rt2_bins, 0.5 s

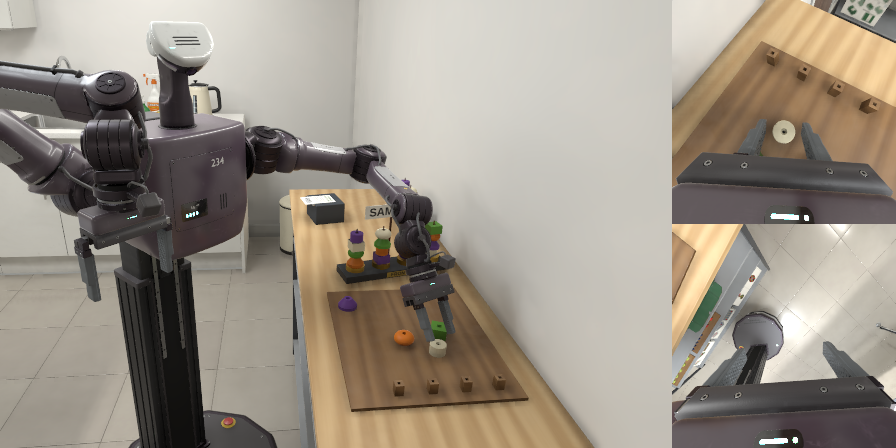R 331 -294 318, 0 0 -100, 0 -100 0, 110. L 608 246 62, 54 -19 -82, -34 -94 0, 50. Base. Camera 994 -640 702, -57 73 -38, 78 62 3

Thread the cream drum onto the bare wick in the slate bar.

0 128 128 128 128 128 128 0 127 128 101 128 128 128 139 128 128 128
